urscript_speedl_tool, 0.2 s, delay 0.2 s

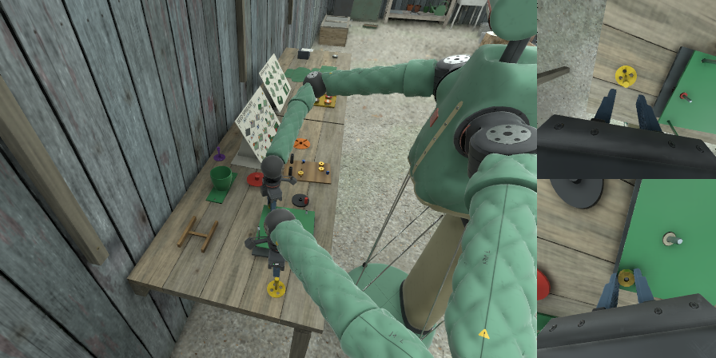R 26 878 839, 0 100 0, 33 0 -94, 26. L 41 804 499, 0 100 1, 15 -1 99, 36. Base. Camera 944, 1 66 75, 100 -2 0

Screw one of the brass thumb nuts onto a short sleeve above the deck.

speedl(in_tool([0.000, 0.000, 0.000, 0.01, 0.01, 2.13]), a=5) # right
rq_move(255) # right
speedl(in_tool([0.000, 0.000, 0.000, 0.00, 0.00, 0.00]), a=5) # left
rq_move(171) # left
set_base([0.000, 0.000, 0.00])
